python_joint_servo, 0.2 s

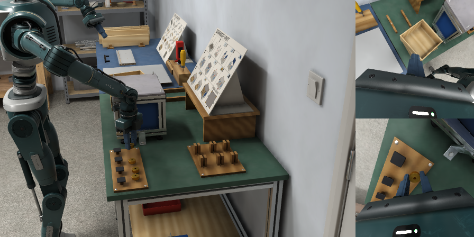R joints 83 66 -120 94 84 -55 -105, 410 -398 871, 0 0 -100, 71 71 0, 27. L joints 73 108 -70 134 107 -50 -17, 356 322 1147, 49 -42 -76, -65 -76 1, 0. Torso joints 507. Base. Camera 318 -1897 1641, 17 90 -41, 98 -19 -2
right.servo_j([1.450, 1.148, -2.087, 1.634, 1.466, -0.952, -1.826])
right.gripper.move(0.027)
left.servo_j([1.268, 1.881, -1.229, 2.343, 1.873, -0.866, -0.304])
left.gripper.move(0.000)
torso.move(0.507)
base.move(0.000, 0.000, 0.000)

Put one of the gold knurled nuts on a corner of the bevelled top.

right.servo_j([1.568, 1.173, -2.049, 1.736, 1.487, -1.103, -1.790])
right.gripper.move(0.000)
left.servo_j([1.270, 1.881, -1.226, 2.342, 1.876, -0.869, -0.304])
left.gripper.move(0.001)
torso.move(0.506)
